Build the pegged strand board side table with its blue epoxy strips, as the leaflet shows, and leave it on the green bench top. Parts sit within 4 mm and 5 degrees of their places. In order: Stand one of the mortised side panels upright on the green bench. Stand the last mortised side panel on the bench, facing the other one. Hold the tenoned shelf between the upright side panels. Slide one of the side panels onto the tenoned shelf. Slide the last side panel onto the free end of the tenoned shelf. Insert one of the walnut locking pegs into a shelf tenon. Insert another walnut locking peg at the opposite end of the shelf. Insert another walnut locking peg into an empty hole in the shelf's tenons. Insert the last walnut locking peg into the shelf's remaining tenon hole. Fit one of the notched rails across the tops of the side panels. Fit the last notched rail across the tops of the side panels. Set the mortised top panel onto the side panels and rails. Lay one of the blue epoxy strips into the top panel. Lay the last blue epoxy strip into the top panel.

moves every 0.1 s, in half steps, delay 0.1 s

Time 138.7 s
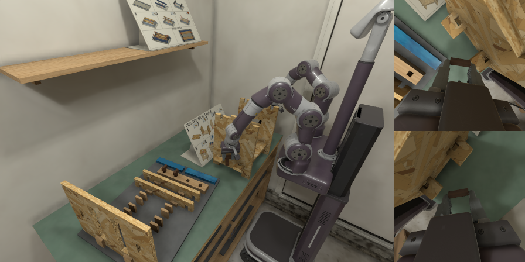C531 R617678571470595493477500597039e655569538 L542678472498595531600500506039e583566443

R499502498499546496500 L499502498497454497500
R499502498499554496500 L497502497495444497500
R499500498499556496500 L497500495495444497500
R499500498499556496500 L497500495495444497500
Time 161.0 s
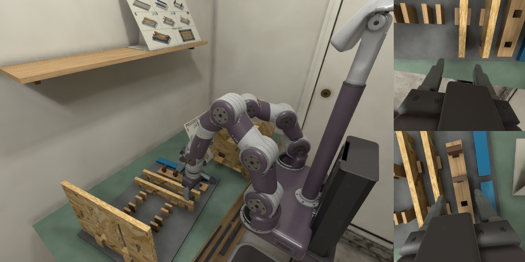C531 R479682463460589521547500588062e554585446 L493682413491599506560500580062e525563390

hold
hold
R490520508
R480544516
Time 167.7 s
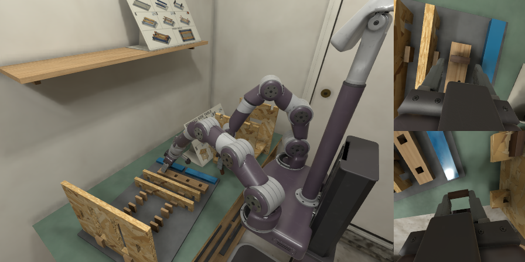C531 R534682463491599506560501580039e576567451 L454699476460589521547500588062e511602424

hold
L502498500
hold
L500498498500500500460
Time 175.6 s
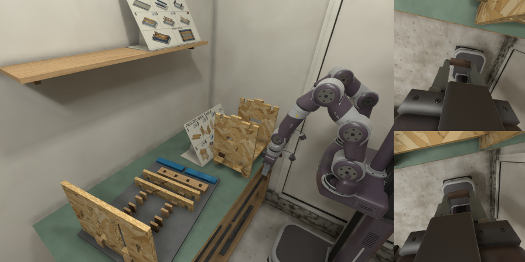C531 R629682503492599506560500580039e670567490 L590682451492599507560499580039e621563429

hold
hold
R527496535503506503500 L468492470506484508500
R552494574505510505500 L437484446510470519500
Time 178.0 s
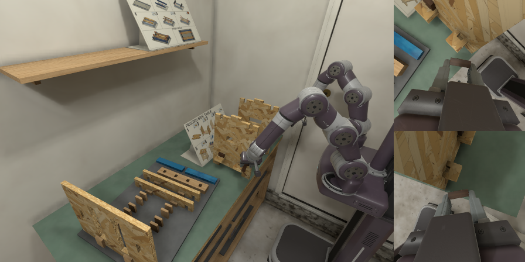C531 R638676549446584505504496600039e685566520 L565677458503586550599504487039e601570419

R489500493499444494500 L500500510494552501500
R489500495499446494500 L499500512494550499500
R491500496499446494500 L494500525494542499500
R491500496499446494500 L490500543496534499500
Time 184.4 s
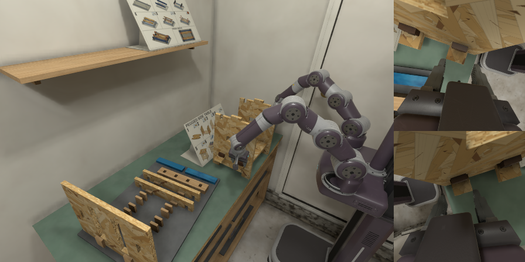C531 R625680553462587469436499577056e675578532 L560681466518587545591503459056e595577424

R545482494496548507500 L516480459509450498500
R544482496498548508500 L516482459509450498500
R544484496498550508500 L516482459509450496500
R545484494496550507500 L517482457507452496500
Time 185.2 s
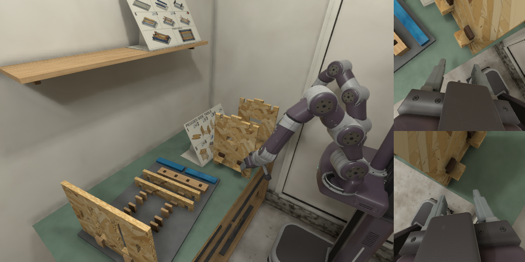C531 R643673551441581501502500600056e690565522 L567673450483581556596500529056e608564413

R500500500 Le500500500
hold
L500498500500500500500
hold
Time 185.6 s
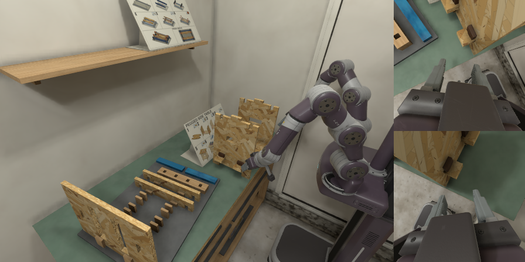C531 R643673552441581502503500600056e690565522 L566673449482581556595500531056e608564413

R503496497 L502498499
hold
R500498498
hold
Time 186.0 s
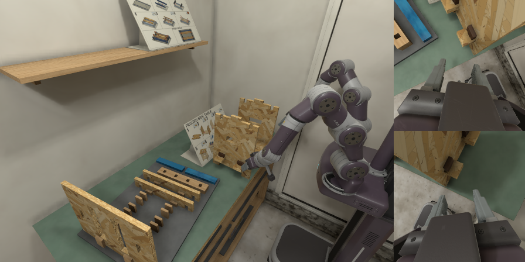C531 R643673551441581502503500600056e690565522 L566673449482581556595500531056e608564413

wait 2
R500492498 L502492499e500494502
R500480498e498482500 L502480499e498482501
R502468499e500470502 L502468499e496468501
R502460499e500460502 L502460499e496460501
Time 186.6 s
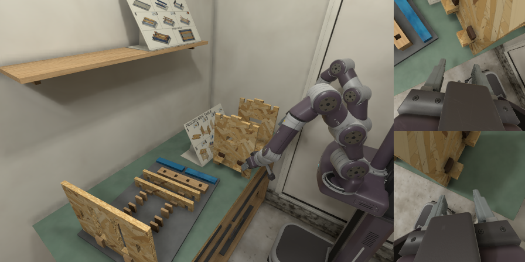C531 R643670551441581502503500600056e690561522 L566670449482581556595500531056e608560413

R502450500e500450500 L502450499e500452500
R500440500e501444494 L500440498e506446499
R500440498e502446492 L500440498e509448498
R502448499e501452496 L502448499e504454501
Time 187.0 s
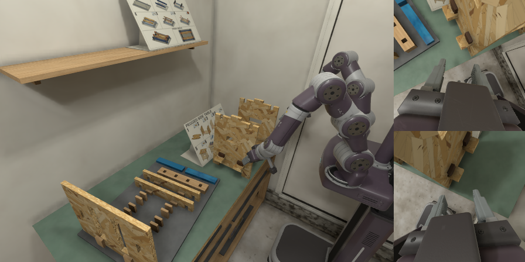C531 R643659551441581502503500600056e691550521 L567659449482581556595500531056e609549412

R502454499e500456502 L502454500e498456501
R502454499e500454502 L500454500e498456501
R500454498e500454500 L500454500e498456500
R502456499e500456502 L502456499e498456500
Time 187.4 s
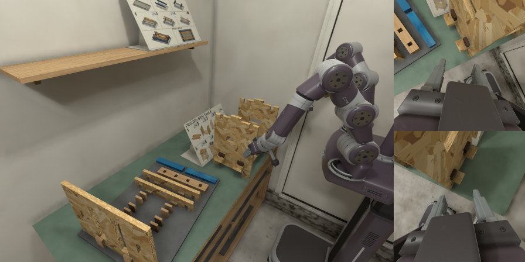C531 R643649551441581502503500600056e691540521 L566649449482581556595500531056e609540412

R502454499e500456502 L503454497e498456500
R502454499e500456502 L502454499e498456500
R500454500e500456500 L502454499e500456500
R500454500e500456500 L502454499e500456500
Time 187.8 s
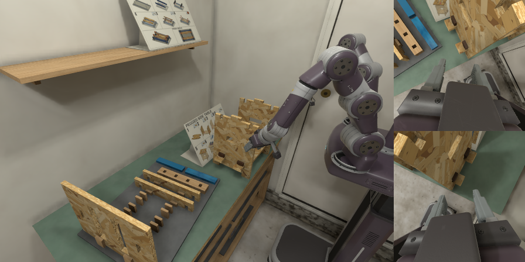C531 R643639551441581502503500600056e691531521 L567640449482581556595500531056e609530412

R502456499e500456502 L500456498e498458500
R502464499e497462505 L500464498e491462502
R502474499e496470507 L500474498e489470502
Re497486505 L502488500
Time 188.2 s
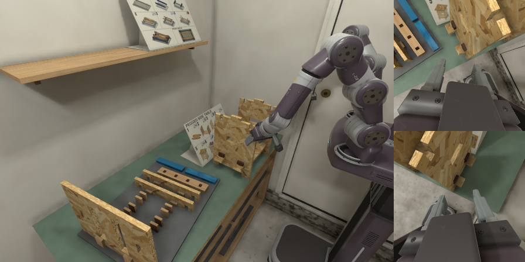C531 R643632551441581502503500600056e691524521 L566632449482581556595500530056e608523412

hold
L502496499
hold
hold
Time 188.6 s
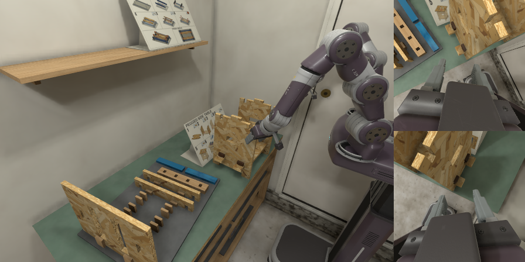C531 R643631551441581502503500600056e690522522 L566631449482581556595500531056e608521413

R499486498502522500500 L469494468502500500489
R499476498502546500500 L434488439504500501500
R499472494500554498500 L420486423506500501500
R500474492500556498500 L418486421506498501500
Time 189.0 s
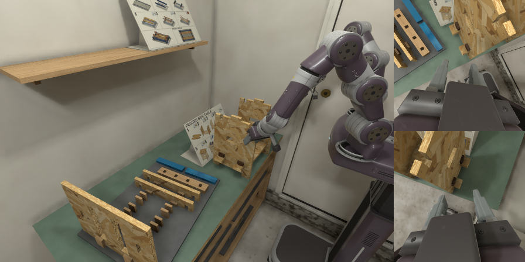C531 R643628551443581515524500597056e691519514 L558629442482580557595500530045e603524406

R501474494500556500500 L419486425504498501500
R505476497500552500500 L424486430503498503500
R505478497500542498500 L441492447
R505480495499530498500 L460500462501496502500
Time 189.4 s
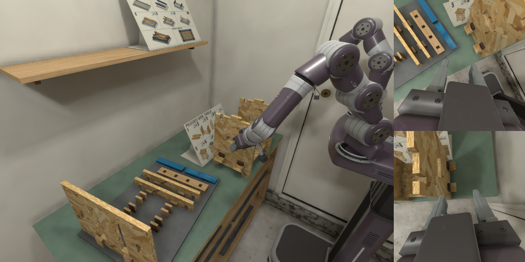C531 R643623550453581535559499581056e692517501 L541627426481578560595499531045e596530397

R505480497499524498500e512498468 L466502469
R502478492495518497500e518500467 L470504472502494500500e490512491
R498462481488508489500e525494463 L474518473500488500500
R499446471482498481500e519476472 L477534474500484500500e490514491
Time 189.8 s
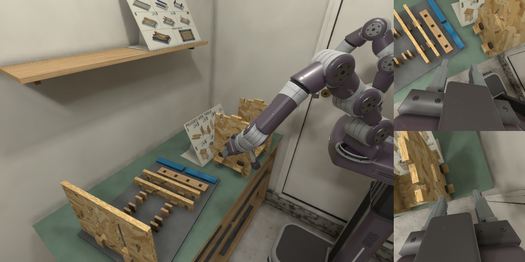C531 R643618548461583539571500571056e697516493 L534629419479577560594499535045e592534394

R498436467482492481500e515466479 L479546476498480500500
R493424461487482487500 L480566481496472499500
R490416463494478492500 L485592484495462497500
R494442474497484497500 L492606484495458497500
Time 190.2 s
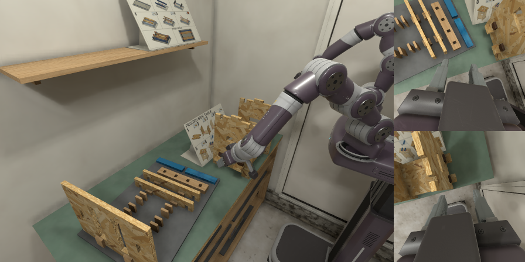C531 R641603540468591528564499577056e702510487 L528641414470579554586498550045e586542392

R500476492 L494606482495456497500
L494608482493456496500
L494608484493456494500
R503500503 L494608484493456494500
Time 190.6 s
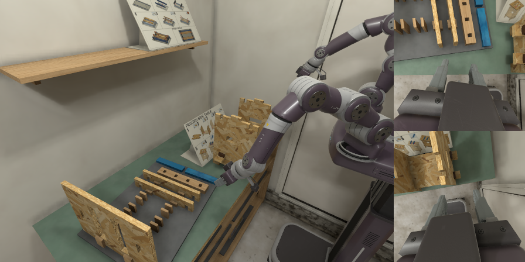C531 R640598538468591525560499580056e704510486 L526665410458581540567498575045e579557394

L495598485493460496500
L500562490494474499500
L505520497
hold
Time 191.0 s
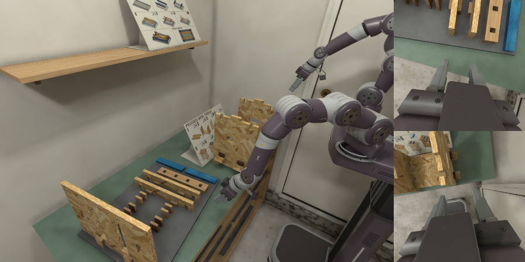C531 R640599538468591525560499580056e704510486 L524682408452584526548500588045e576568396

L504496501500498500500
hold
hold
hold
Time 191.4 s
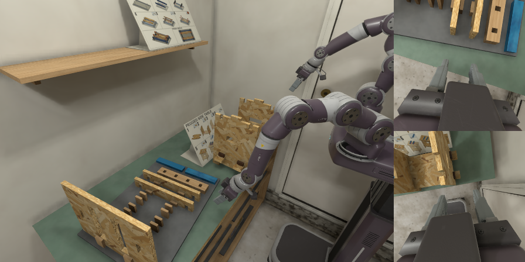C531 R641599538468591525561499580056e704510486 L524682408452584526547500588045e576568396

hold
R506500501
R505500503 L504496501
hold
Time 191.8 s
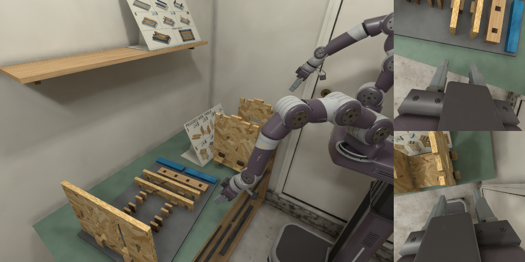C531 R641599538468591525560499580056e703510486 L524682408452584526547500588045e576568397

hold
hold
B502500500
B511500500
B524500500
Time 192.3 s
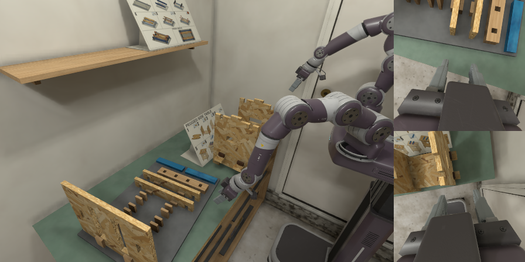C531 R640598539468591525561499580056e702510487 L524681408452584526547500588045e575568398

B536500499
B547499499
B554499499
B558499500
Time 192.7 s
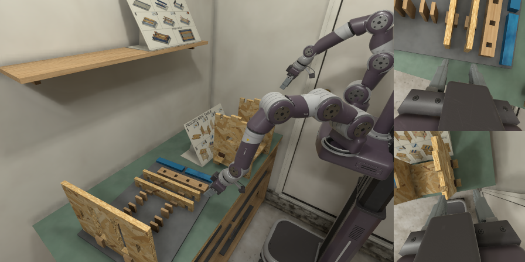C531 R625599551468591525561499579056e687510499 L508681421452584526547500588045e560568409

B558500499
B556500499
B549500499
B540499500
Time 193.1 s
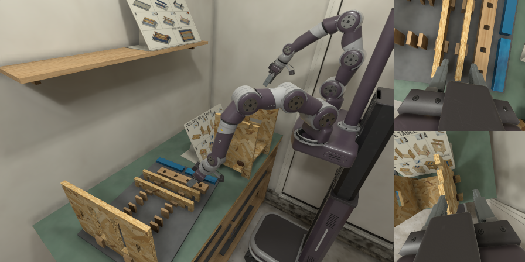C531 R606599566468591525561499579056e669510512 L489682436452584526547500588045e541568424

B528500500
B515500500
hold
hold
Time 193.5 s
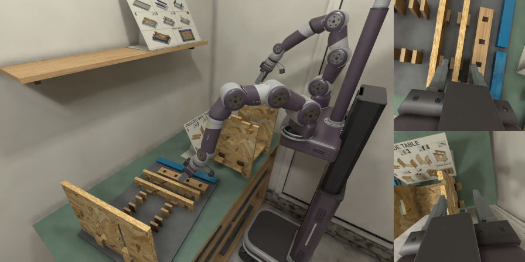C531 R600599571468591525561499579056e663510517 L483682441452584526547500588045e535567428

hold
hold
hold
hold
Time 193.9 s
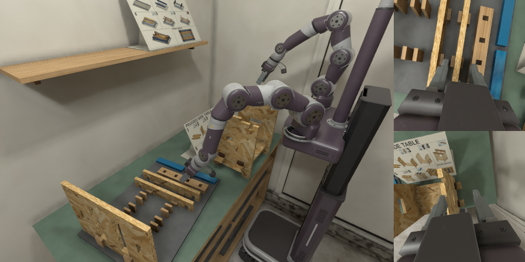C531 R600599570468591525561499579056e663510517 L484681440452584526547500588045e535568429

hold
hold
hold
hold
